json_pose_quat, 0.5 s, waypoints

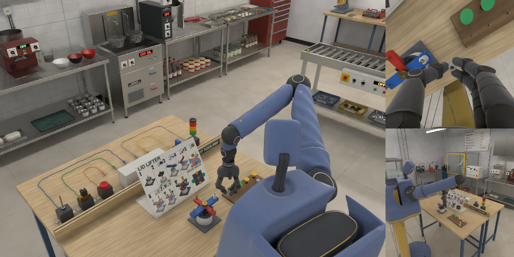R 515 -169 157, 0 -4 -100, -43 -90 3, 5, tips 0 -13 176, 15 14 178, -15 15 178. Base. Camera -509 672 1372, 72 -44 -53, -53 -85 -1
{"arm": {"position": [0.515, -0.169, 0.157], "rotation": [0.018, 0.975, -0.220, 0.003], "gripper": 0.005, "thumb": [0.000, -0.013, 0.176], "index": [0.015, 0.014, 0.178], "middle": [-0.015, 0.015, 0.178]}, "base": [0.000, 0.000, 0.000]}

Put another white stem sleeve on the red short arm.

{"arm": {"position": [0.484, -0.062, 0.187], "rotation": [0.015, 0.976, -0.216, 0.005], "gripper": 0.000, "thumb": [0.000, -0.005, 0.173], "index": [0.015, 0.008, 0.176], "middle": [-0.015, 0.008, 0.175]}}
